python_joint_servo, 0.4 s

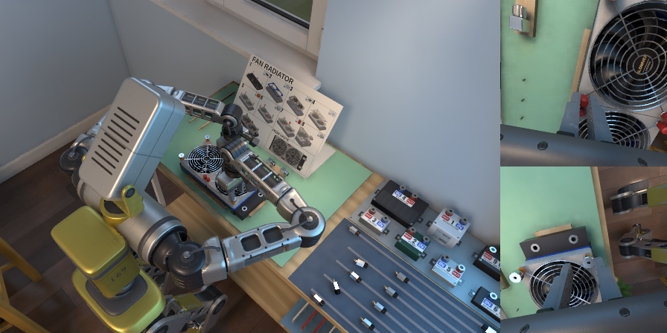R joints 89 32 -83 118 93 -96 -2, 354 -81 913, 0 0 -100, -100 4 0, 31. L joints 96 18 -99 84 -84 83 -28, 478 46 875, 0 0 -100, -100 4 0, 11. Torso joints 334. Base. Camera -138 -571 1938, 46 41 -79, 66 -75 0
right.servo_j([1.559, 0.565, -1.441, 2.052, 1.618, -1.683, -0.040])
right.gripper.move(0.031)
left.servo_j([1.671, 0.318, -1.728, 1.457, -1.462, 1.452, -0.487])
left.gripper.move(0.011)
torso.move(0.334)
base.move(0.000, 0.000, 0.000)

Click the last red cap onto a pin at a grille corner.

right.servo_j([1.560, 0.565, -1.440, 2.045, 1.620, -1.684, -0.045])
left.servo_j([1.655, 0.314, -1.737, 1.450, -1.469, 1.441, -0.490])
left.gripper.move(0.000)
torso.move(0.333)
